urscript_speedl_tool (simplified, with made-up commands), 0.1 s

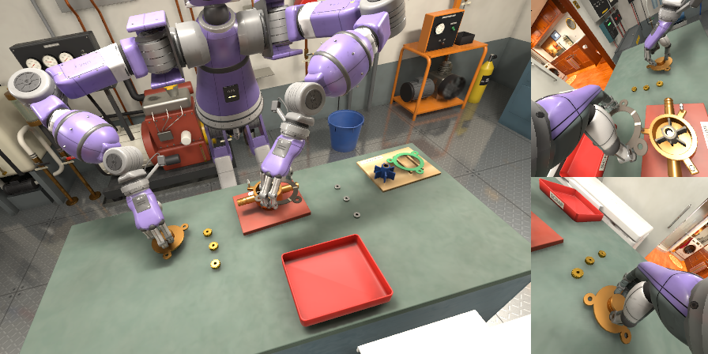R -338 565 442, 0 100 1, 44 0 -90, 30, tips 14 25 124, 24 69 125, 7 71 125, -10 43 56. L -23 464 478, 0 100 0, 62 0 78, 85, tips 16 1 124, 20 -100 126, 4 -99 125, -12 -96 121. Base. Camera 607, -8 66 75, 99 12 0

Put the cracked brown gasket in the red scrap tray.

right: speedl(in_tool([0.000, 0.000, 0.000, 0.00, 0.00, 0.00]), a=5)
right: rq_move(214)
right: set_thumb([0.000, 0.000, 0.000])
right: set_index([0.000, 0.000, 0.000])
right: set_middle([0.000, 0.000, 0.000])
right: set_ring([0.000, 0.000, 0.000])
left: speedl(in_tool([-0.014, -0.017, 0.004, 0.03, 0.00, -0.14]), a=5)
left: rq_move(69)
left: set_thumb([0.000, 0.000, 0.000])
left: set_index([0.000, 0.000, 0.000])
left: set_middle([0.000, 0.000, 0.000])
left: set_ring([0.000, 0.000, 0.000])
set_base([0.000, 0.000, 0.00])
